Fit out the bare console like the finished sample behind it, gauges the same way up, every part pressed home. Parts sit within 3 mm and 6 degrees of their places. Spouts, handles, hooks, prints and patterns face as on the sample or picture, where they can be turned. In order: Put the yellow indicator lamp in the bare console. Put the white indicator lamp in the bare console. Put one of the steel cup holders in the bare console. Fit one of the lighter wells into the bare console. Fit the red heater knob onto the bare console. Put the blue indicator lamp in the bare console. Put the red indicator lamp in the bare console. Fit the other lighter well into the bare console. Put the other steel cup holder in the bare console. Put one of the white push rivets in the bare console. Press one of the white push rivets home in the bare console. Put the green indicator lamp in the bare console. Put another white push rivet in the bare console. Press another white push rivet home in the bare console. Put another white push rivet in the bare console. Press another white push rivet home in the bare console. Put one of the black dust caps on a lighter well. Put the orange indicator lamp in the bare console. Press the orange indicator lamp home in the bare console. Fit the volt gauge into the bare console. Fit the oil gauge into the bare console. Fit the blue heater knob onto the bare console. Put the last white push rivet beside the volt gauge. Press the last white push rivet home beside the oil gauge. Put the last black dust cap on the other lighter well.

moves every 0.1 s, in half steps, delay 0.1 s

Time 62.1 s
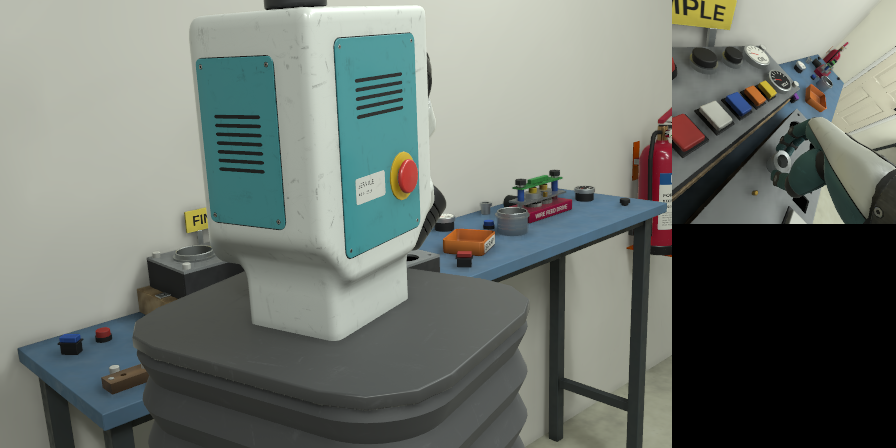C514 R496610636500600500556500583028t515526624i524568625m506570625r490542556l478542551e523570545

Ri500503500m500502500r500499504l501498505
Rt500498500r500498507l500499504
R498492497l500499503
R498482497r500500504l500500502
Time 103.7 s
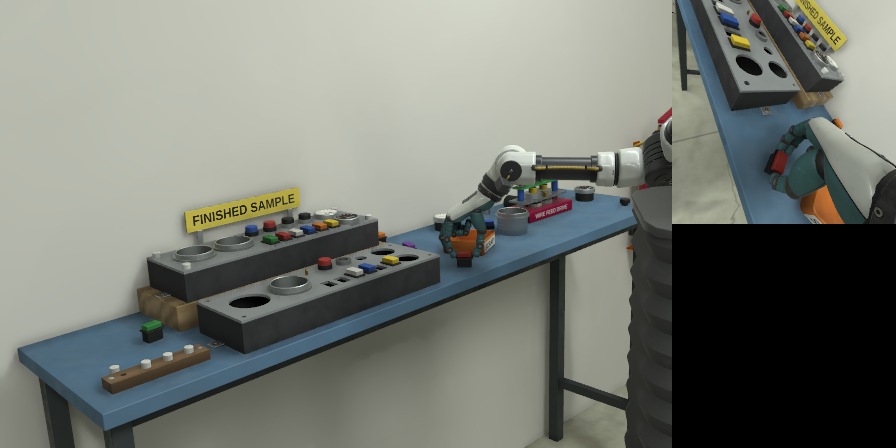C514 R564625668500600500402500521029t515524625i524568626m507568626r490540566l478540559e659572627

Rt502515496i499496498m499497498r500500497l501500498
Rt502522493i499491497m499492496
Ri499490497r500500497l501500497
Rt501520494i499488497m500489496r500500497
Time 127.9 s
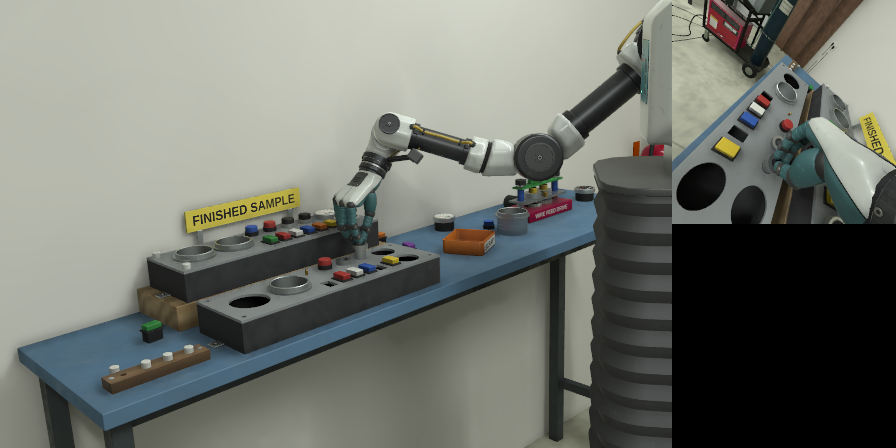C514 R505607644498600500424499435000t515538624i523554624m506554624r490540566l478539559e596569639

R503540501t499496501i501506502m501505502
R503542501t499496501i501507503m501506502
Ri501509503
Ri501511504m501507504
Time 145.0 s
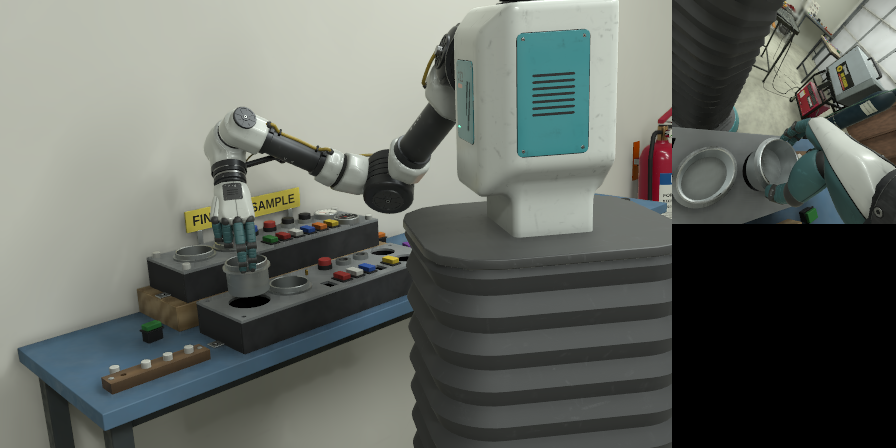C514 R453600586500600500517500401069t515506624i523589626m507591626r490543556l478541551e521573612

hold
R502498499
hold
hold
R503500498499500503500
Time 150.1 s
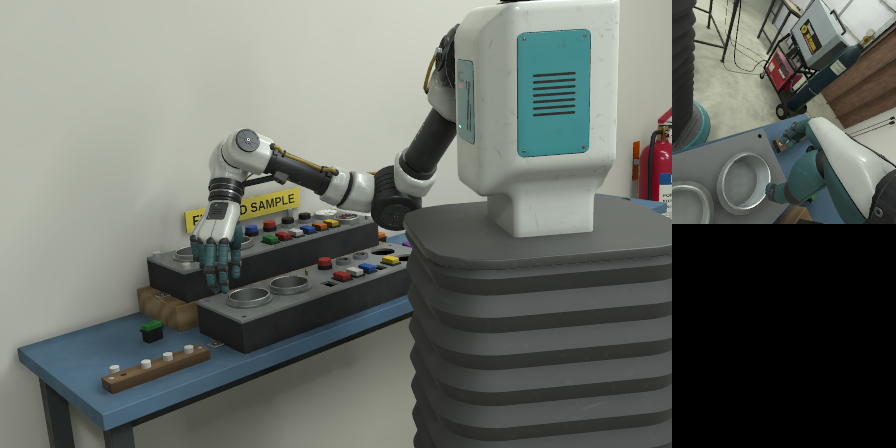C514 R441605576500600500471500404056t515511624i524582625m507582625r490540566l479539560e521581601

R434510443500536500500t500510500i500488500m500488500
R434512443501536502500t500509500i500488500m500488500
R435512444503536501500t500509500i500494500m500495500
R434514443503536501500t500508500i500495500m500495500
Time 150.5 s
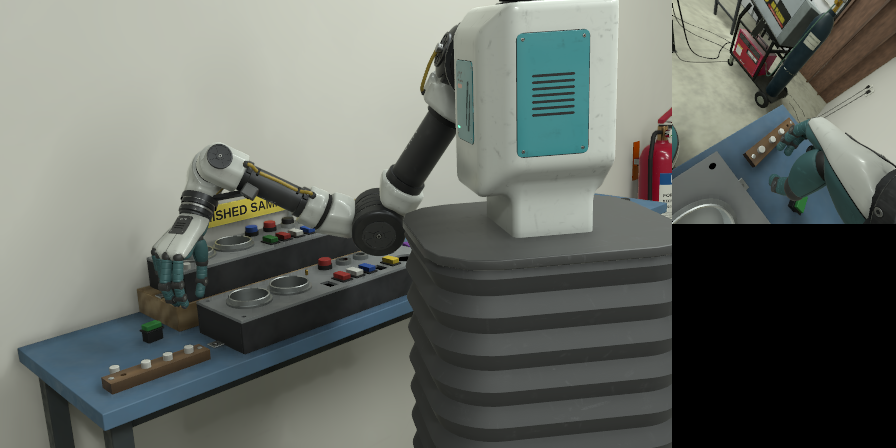C514 R426608564501600500446500416031t515522624i524568626m507568625r490540566l479539560e511585581

R433516441501536502500t501510498i499493498m500494498r500500499l500500499
R434516443501536502500t500502500i500498500m500498500r500499500l500501500
R435520444501536502500t501510497i499494498m500495498r500500499l500500499
R436524446501536502500t502519494i499491498m499491497r500500497l501500498
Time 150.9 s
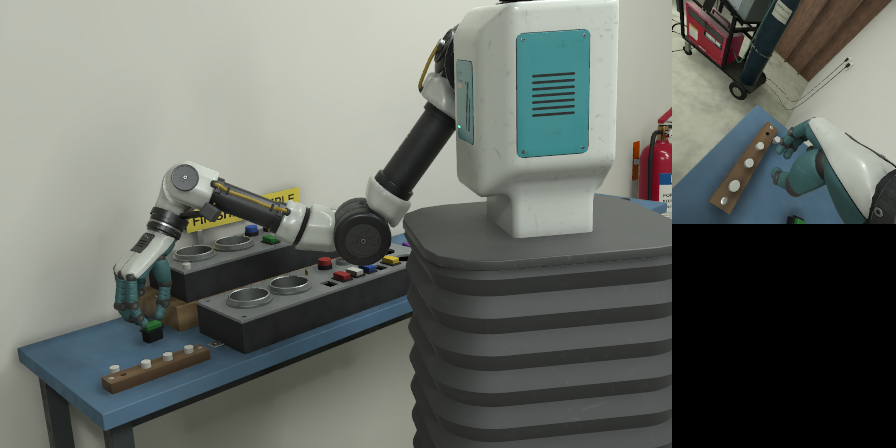C514 R411613551501600499425500434019t515530624i523564625m507565625r490540566l478539559e504582562

R446526454501530502500t499498501i500502501m500501501r500500501l501500500
R460528464502522503500r500500501
R476526477502514503500l500500502
R489520490501508502500t500494501l500500501
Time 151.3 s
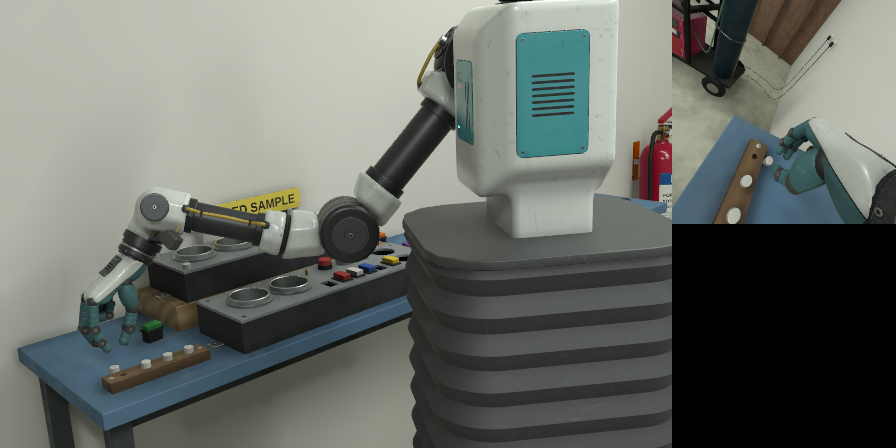C514 R402619543501600500415501448020t515530624i523565626m506565625r490540566l479539559e500578553

R498508497m500501500
hold
hold
R502498499
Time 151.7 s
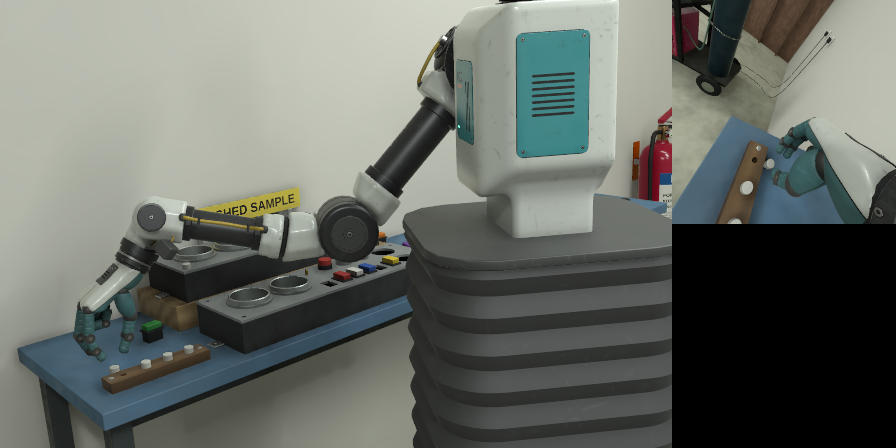C514 R401620543500600500414500449023t515528624i523566626m506566626r490540566l479539560e500578553

R502500499
R502504499
R503512498
R503520498
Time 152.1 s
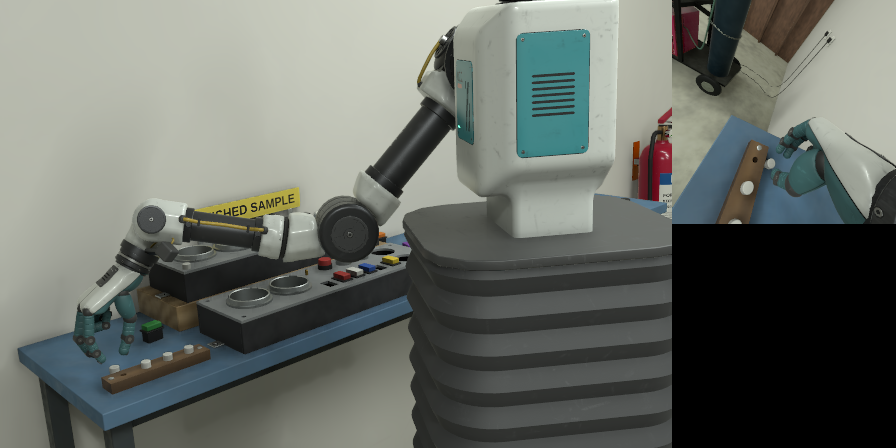C514 R401622543500600500414500449023t515528624i523566626m506566626r490540566l479539560e500578553

R503522498
R503516498
R502510499
hold
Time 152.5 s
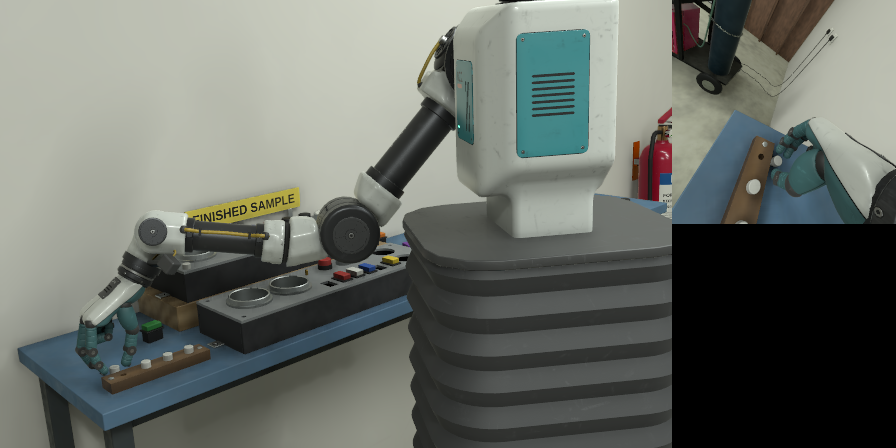C514 R401627542500600500414500449023t515528624i523566626m506566626r490540566l479539560e500578553

R502498499
Rt500505500i500494500m500494500
hold
Ri500493499
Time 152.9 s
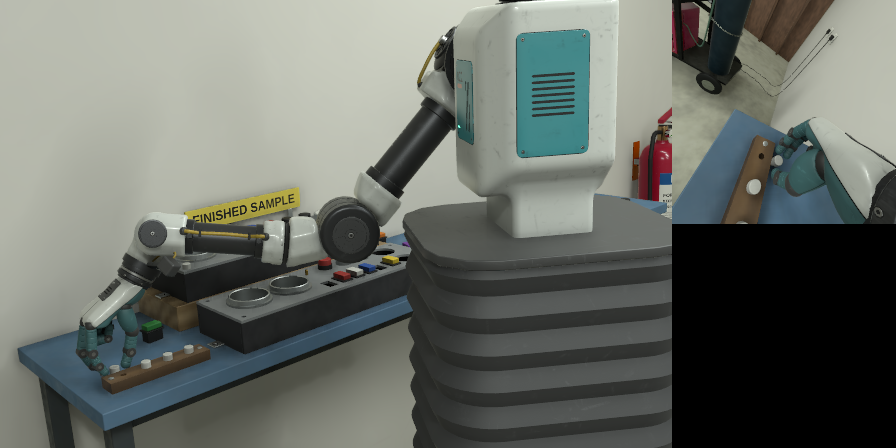C514 R401627542500600500414500449016t515531624i523562626m506562626r490540566l479539560e500578553

Rt500504500i500493499m500494499
Rt500504500i500494500m500494500
Rt500499500i500499500
Rm500495500
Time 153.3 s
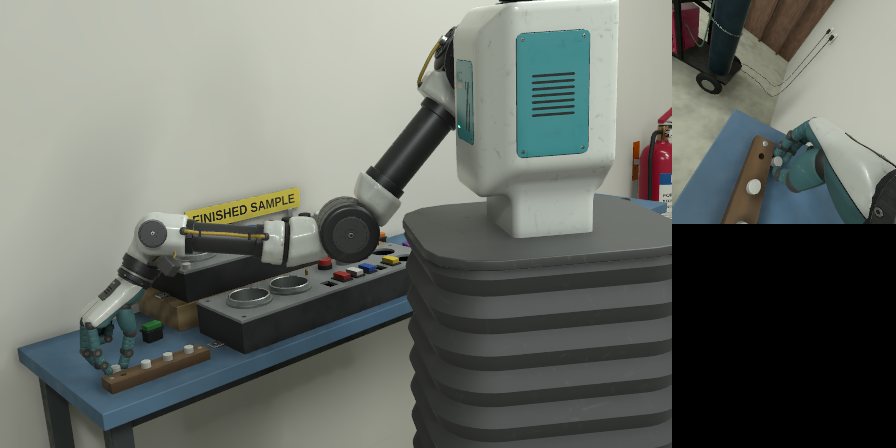C514 R401627542500600500414500449009t515532625i524558626m506555626r490540566l479539560e500578553

Rt501504499i499495498m500499499
Rt501512497i499492498m500497498r500500499l500500498
Rt502519495i498490497m499495497r500500497
Rt502519494i498489497m499494497l501500497
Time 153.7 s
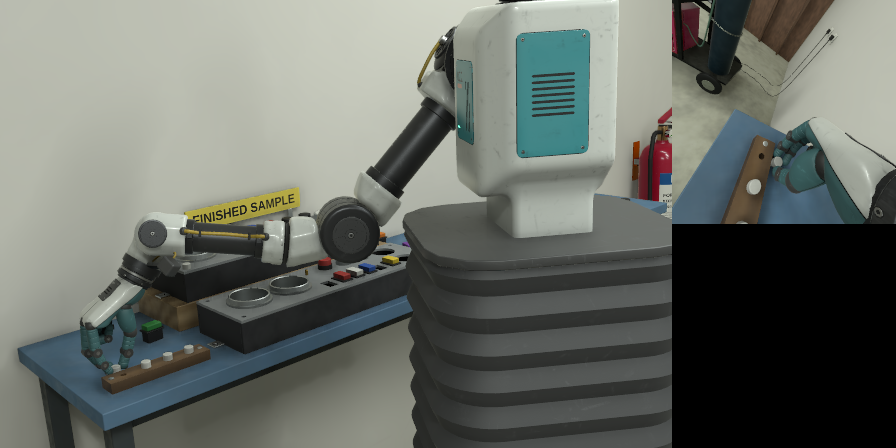C514 R401627542500600500414500449006t514534624i524558626m506552624r490540565l479539558e500578553

Ri497488495r500500497
Rt504516495i497485495r500500497l501501497
Rm500498499
Rr500500497l500500498
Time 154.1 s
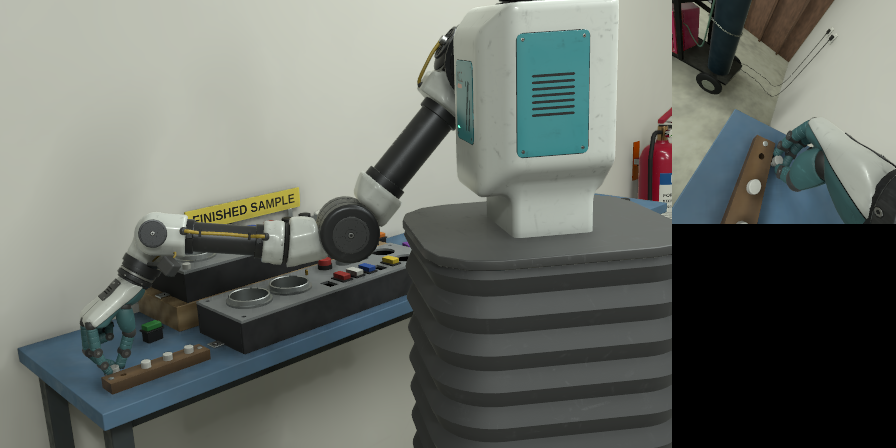C514 R401627542500600500414500449002t513537624i525558627m506549623r490540561l479540555e500578553

R503496498t505512496m500499500r500501497l500500498
R503482498l500500498
R506466501500498500500r500501497l500501498
R514452517500490500500t505513496l500501498
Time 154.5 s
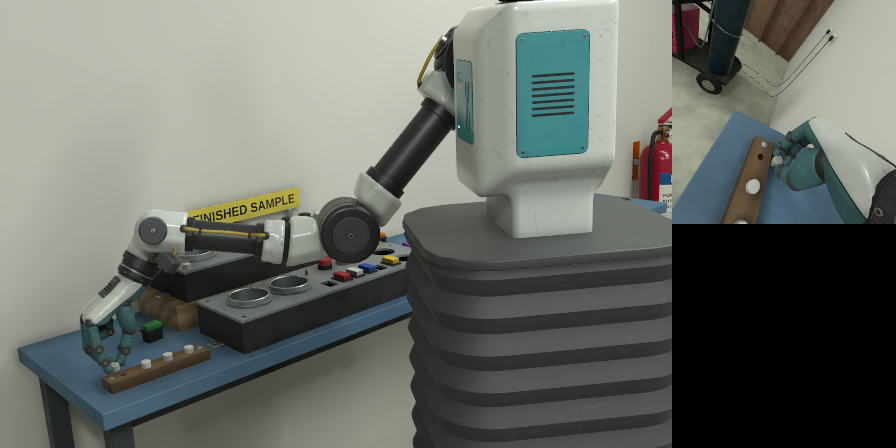C514 R402624543500600500414500448002t513536624i525558627m506549623r490541558l479540553e500579553

R526448536500478500500
R536454548500468500500t505514495i496485494r500501499l500501499
R542464558500464500500t506516495i496484494
R545470562500462500500r499502499
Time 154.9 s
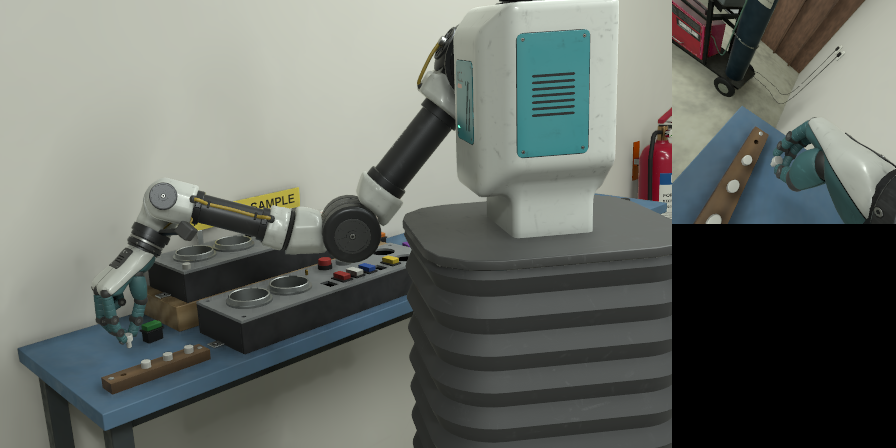C514 R408615553500600500427500432002t513536624i525558627m506549623r490542556l478541551e502580564

R546474561499462498500
R545478559499462498500i495484493
R544478560500462500500
R545478562500462500500
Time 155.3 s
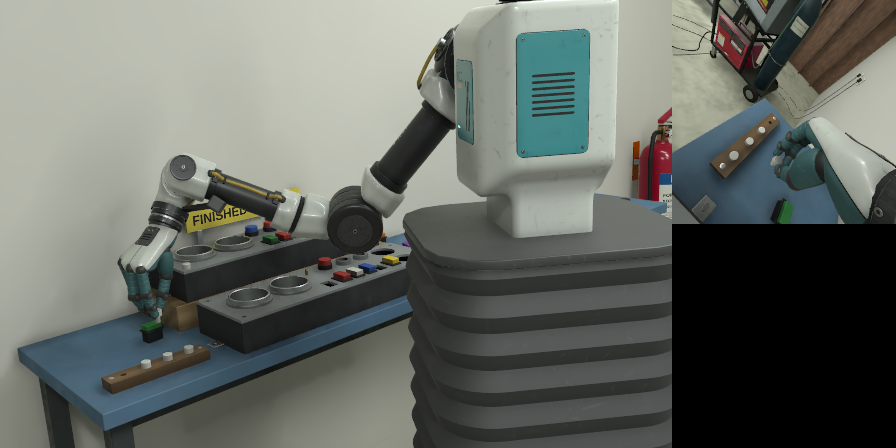C514 R418610567499600500450500414002t513537624i524559627m506549623r490543556l478542551e504580580

R546480563499462498500i497485494
R545484562499462498500
R544488560499462498500
R541496557500466500500i496482493
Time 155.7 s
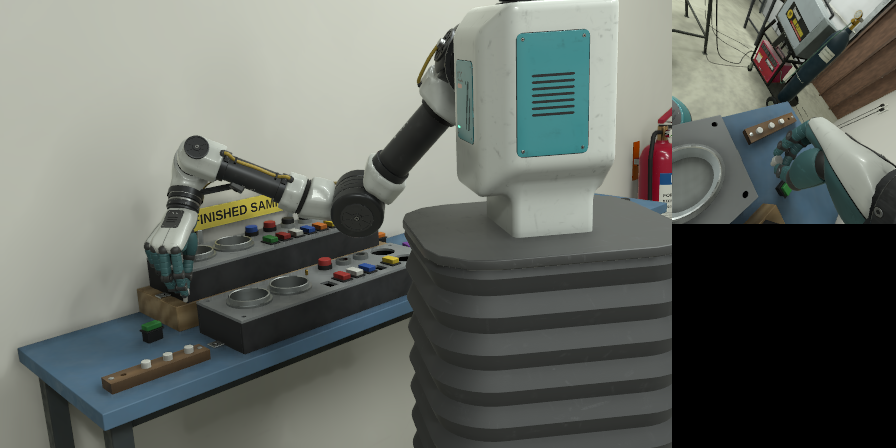C514 R427607581500600500477500403002t514537624i525559627m506549623r490543556l478542551e506575594

R537504550500470500500
R525512531499480498500
R512514511502490499500
R504508500502498499500
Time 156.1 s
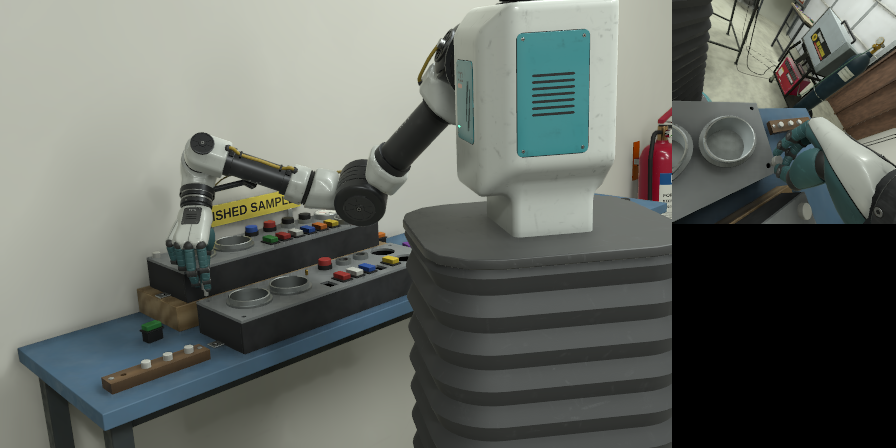C514 R432610589500600500493500400002t514537624i525558627m506549623r490543556l478542551e507574599

Rt507516494m500501500
R502498499500500500500
hold
R502496499
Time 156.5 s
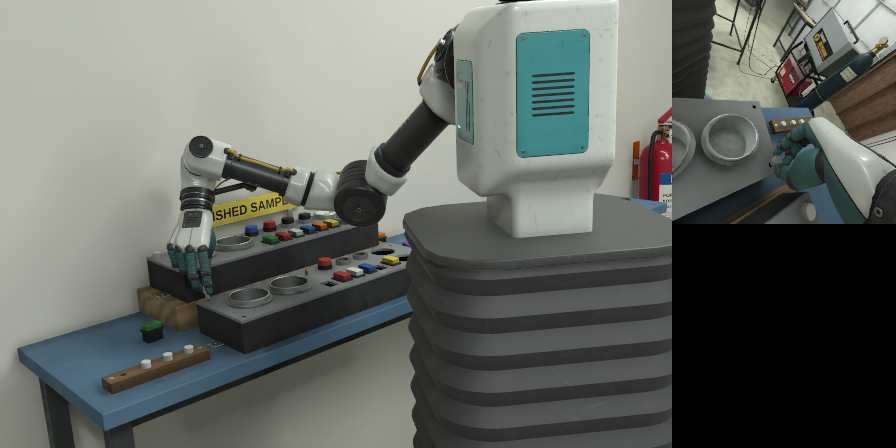C514 R432610588500600500493500400002t514537624i525558627m506550623r490543556l478542551e507574599

hold
hold
R500500500494500494500
R497502502489500490500
R497506499491500494500
